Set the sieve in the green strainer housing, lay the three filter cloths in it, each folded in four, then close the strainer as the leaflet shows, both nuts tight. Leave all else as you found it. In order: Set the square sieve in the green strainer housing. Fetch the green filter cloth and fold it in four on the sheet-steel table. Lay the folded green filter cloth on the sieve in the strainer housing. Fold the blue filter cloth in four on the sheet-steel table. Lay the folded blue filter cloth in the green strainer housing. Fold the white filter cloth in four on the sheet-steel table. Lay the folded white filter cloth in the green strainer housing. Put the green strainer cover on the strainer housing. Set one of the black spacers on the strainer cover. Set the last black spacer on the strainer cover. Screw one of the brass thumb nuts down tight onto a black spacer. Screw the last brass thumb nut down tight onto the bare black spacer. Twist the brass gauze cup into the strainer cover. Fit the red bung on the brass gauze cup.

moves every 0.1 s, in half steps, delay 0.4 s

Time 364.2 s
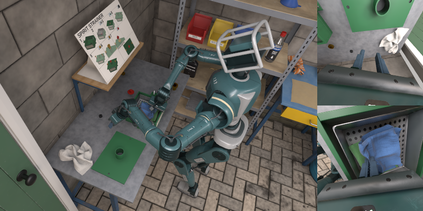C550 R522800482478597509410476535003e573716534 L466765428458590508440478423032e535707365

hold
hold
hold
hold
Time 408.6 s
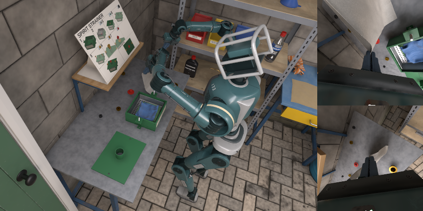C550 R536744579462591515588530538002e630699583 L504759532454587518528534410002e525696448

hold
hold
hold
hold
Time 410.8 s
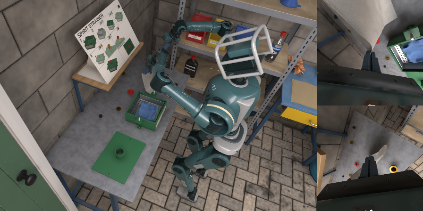C550 R535744578462591515588531537002e630699583 L503760531453586518526534410002e525696448

R482508487497506501500 L480524499501504507500
R486508489497506501500 L481522498500504504500
R488506492 L485516499500502504500
R492504494499504502500 L491512500
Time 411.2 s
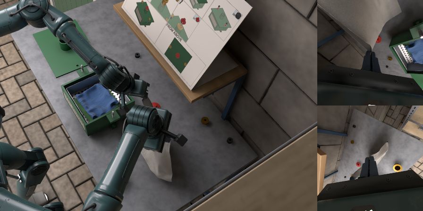C558 R521729365534591523475532409002e471682284 L504749418545584530413534534002e421682445

hold
R498500502500500500500 L500502502
L500500502500502500500
hold
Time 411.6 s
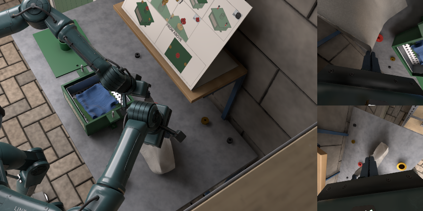C558 R521730369534591523472533410002e473681287 L505753421548582532414535537002e421685445

hold
hold
hold
hold
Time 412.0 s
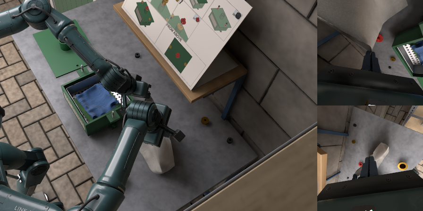C558 R520730370534591523471533410002e473681288 L506754422548582532414535538002e421686446

hold
hold
hold
hold
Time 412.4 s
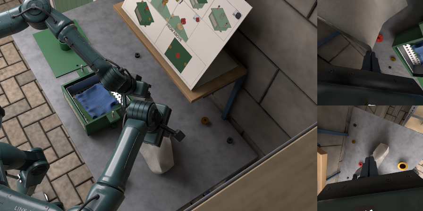C558 R520730370534591523471533410002e473681288 L506753421548582531414535538002e421686446

hold
hold
hold
hold
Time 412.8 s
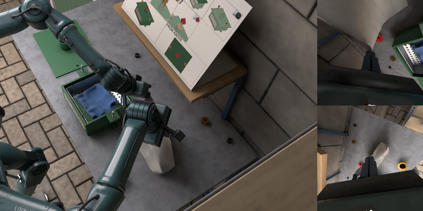C558 R520730370534591523471533410002e473681288 L506753421548582531414535538002e421686446

hold
R501498494 L497490496500498500500
R500494488498498500500 L495480493498498502500e497482496
R499492482498496500500 L490472489496498503500
R499492480498496500500 L488468486496496503500
R498490478498496500500 L487466484496496503500
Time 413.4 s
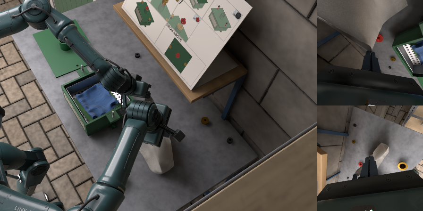C558 R520730369534591523471533410002e473681288 L505753421548582532414535538002e421686446

R498490476498496498500 L489464482496496503500
R498492476498496498500 L487464482496496503500
R496492476498496500500 L484468478496498503500
R496492476498496500500 L484470478496496503500
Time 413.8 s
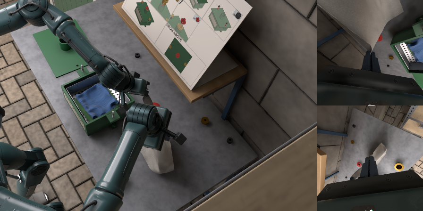C558 R520729365533592522474532409002e472681285 L503747419546584531413535535002e420682445

R496492476498496500500 L486468476496496503500
R498494476498496500500 L484472474496496503500e498480488
R498494474498496500500 L484472474496496503500e496478488
R495494472498496498500 L483474472495496505500
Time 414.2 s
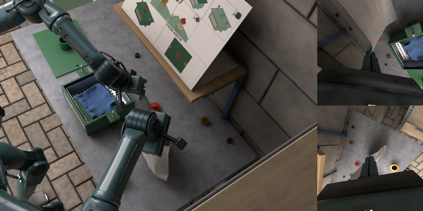C558 R520727361533592522476531408002e470681281 L501740415544585529412534532002e419678445

R495494472498496498500 L483476470494496503500
R496494474498496500500 L483478470496496503500
R496494474498494500500 L481480471496496503500
R493496473498494500500 L481480471496496503500
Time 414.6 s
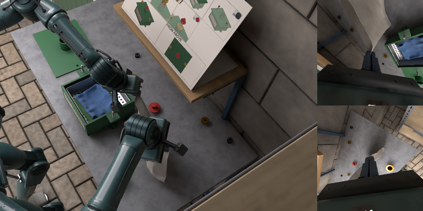C558 R519725354533592522480529407002e468682277 L497733408541587528410533528002e419673442

R492496475498496500500 L478482467496498503500
R492496475498496498500 L476484467496498503500
R492496475498496498500 L477486469494496503500
R488498476498496500500 L475490470495496505500e498486488
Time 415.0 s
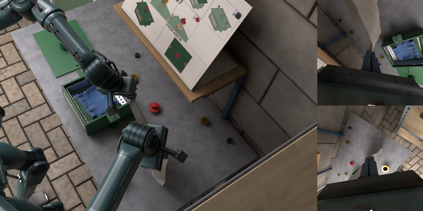C558 R518724348532592522484528405002e465683272 L493728402538589526408532523002e419671440

R486500476498496500500 L473492470497496505500
R484500476496494501500 L471494470496496503500
R484498478 L469496471494496503500
R485498482498496500500 L471498474496496503500
